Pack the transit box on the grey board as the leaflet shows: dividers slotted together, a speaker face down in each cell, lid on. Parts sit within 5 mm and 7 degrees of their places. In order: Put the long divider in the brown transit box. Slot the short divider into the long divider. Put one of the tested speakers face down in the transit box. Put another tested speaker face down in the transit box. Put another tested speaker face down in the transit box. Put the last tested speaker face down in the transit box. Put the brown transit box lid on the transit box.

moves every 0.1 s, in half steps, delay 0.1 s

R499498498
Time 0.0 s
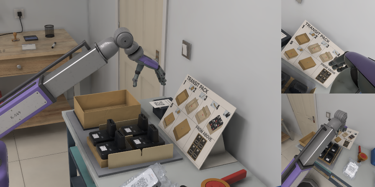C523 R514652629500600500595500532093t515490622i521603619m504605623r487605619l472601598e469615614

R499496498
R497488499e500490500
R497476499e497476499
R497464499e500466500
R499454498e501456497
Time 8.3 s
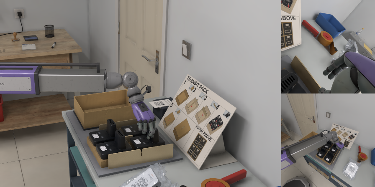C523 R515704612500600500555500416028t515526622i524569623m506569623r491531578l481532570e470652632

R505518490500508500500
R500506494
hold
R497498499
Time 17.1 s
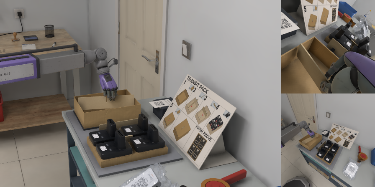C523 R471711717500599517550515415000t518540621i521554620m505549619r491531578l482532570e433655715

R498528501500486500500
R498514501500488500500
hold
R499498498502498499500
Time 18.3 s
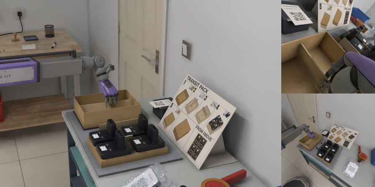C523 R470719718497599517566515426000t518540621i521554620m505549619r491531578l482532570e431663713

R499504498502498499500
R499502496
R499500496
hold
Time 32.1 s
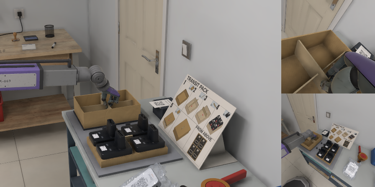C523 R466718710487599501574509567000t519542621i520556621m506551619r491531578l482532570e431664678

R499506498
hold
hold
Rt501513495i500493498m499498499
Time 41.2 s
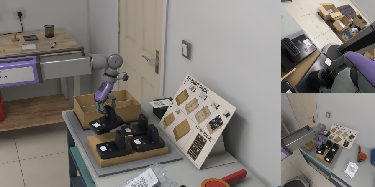C523 R471692652525595521429533438024t515529621i523568623m506568623r492528565l484531556e451638657

R470464556497428503500
R469470559496424501500
R468476561496424501500
R468484561496424501500
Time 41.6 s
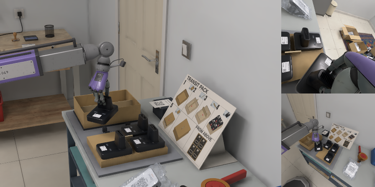C523 R465686663512595527465530411024t515529621i523568623m506568623r492528565l484531556e443634666

R470490561496424500500
R470494561496424500500
R468496561496424500500
R468498563497422499500
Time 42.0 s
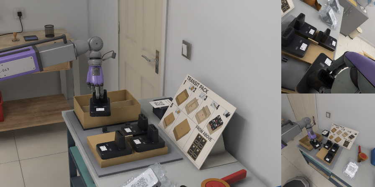C523 R458685678494597525524526406024t515529621i523568623m506568623r492528565l484531556e428633680

R468500561497424499500
R468500561497424497500
R468500561499426496500
R468502561499424496500
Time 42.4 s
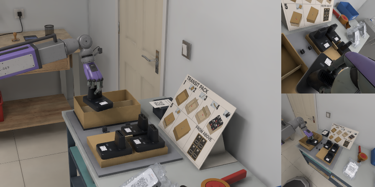C523 R452686690485597518565523428024t515529621i523568623m506568623r492528565l484531556e418634685

R466504562499424496500
R466508562500424496500
R466510562500424496500
R467512560500426496500
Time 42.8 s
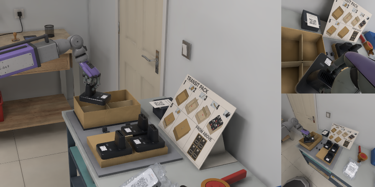C523 R445687703481598506594520472024t515529621i523568623m506568623r492528565l484531556e408635689

R466514562501426497500
R471512554503434497500
R474510544503444497500
R482506531504460499500
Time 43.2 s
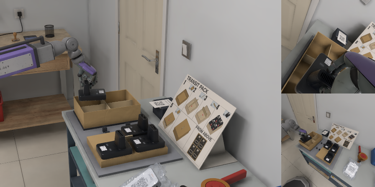C523 R438691716483598495595517525024t515529621i523568623m506568623r492528565l484531556e401639692

R488504519504474499500
R495500508502488499500
hold
R499498498503500501500
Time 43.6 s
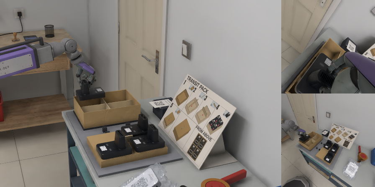C523 R436692719484599494591517537024t515529621i523568623m506568623r492528565l484531556e400640693

hold
hold
R499502496
R498508494
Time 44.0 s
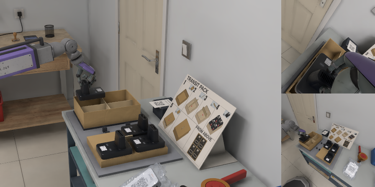C523 R436692719484599495591517537024t515529621i523568623m506568623r492528565l484531556e400640693

R498514494
R499518496501502497500
R497518499
R494514500
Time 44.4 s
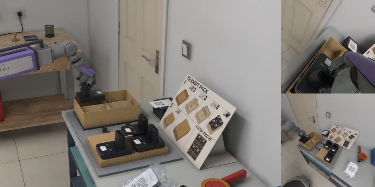C523 R436696719485599495592516536024t515529621i523568623m506568623r492528565l484531556e400643692

R494514500500500500500
R496514500
R497518499
R497524499
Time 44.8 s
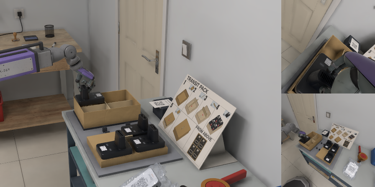C523 R435699719485599495592516536024t515529621i523568623m506568623r492528565l484531556e399646693

R499536496
R500548496
R500552496
R500552496
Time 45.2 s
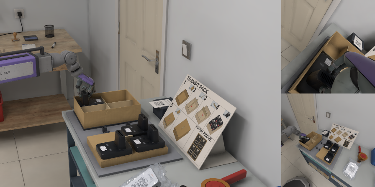C523 R435708719484599495592516536024t515529621i523568623m506568623r492528565l484531556e399652692

R500542496t503524491i498484496r500501498l500500501
R500528496
R501514497
R499506498
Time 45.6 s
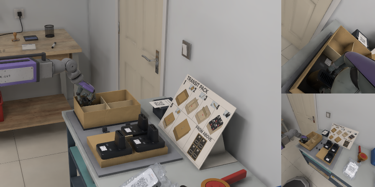C523 R435717719484599495592516536024t515529621i523567623m506568623r492529564l483531557e399660692

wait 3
Rt501513496i499492498m500492497r500500499
Rt500501500i500501500m500501500r500500501l501500500
Rt500499500r499500500l500500499
R499496498r500500499l499500500
Rt500499500i500501500m500501500r500500499l500500501
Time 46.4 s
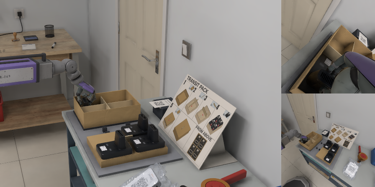C523 R435717719485599495592516536028t514527621i523569623m506569623r492529565l483531556e399661692

R499494498l500500501
R499490498t500497500i500503500m500503500
R500482496
R500462496500502500500t500497500r500500503l501500503
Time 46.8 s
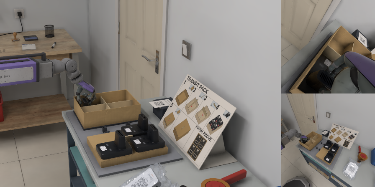C523 R435716719485599495592516536031t514525621i523571623m506572623r492529564l482531557e399660692

R503444492500506500500r499501507l500500504
R508432482501514502500r499501505l500501509
R513430467501524502500t501499500m501500500l500500505
R522434451499540503500i500501500r500502507l500501505
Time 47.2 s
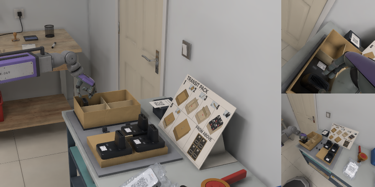C523 R436704717484599496594517530035t514523621i523572623m506573623r492530571l482531563e399652692

R530446439499552503500l500502504
R537460428499562503500r500501504l500502504
R540470419499568503500r500500502l500501505
R540476414499574503500
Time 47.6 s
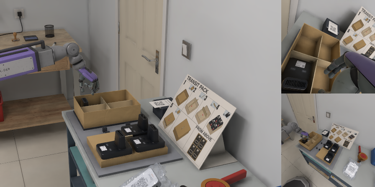C523 R443694704482598503598518492035t515523621i523573623m507573623r492531577l482533568e403643688

R540482414499574503500l500500501
R540490414499574503500l500500501
R540494414501574502500
R540498414501574504500
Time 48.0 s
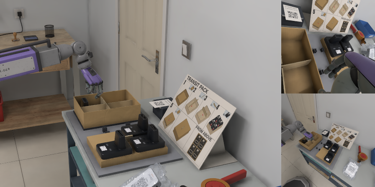C523 R452691685484598514577521439035t515523621i523573623m507573623r492531578l482532570e414639680

R542502413501574504500
R540504414501572502500
R540504414501574502500
R537506417501572502500
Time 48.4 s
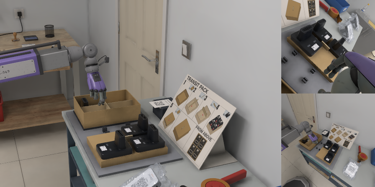C523 R461692668492597523535524410036t515523621i523573623m507573623r492531578l482532570e428639671

R538508415501574502500
R538510415501574502500
R539508417502574499500
R537508417502572499500
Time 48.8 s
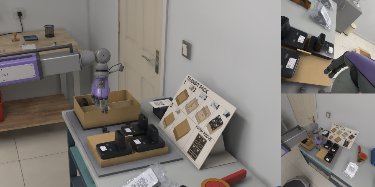C523 R469693651505597525485526405036t515522621i523573623m507573623r492531578l482532570e443640659

R537508417502572499500
R538510419502572499500
R536512420502572499500
R535514423502568499500
